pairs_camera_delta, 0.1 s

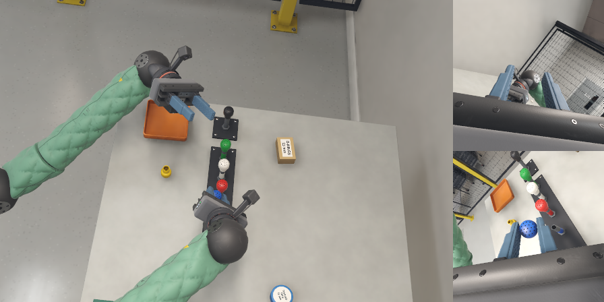R -24 104 1331, -11 -36 93, 82 49 29, 27. L -58 -79 1241, 57 55 -61, -76 7 -65, 46. Camera 1350, 10 -52 -85

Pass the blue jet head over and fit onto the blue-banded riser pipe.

R: position x=+4 y=+3 z=+11 rotation rx=-4.6 ry=+3.9 rz=-8.1 grip=-27 | L: position x=+0 y=+0 z=+0
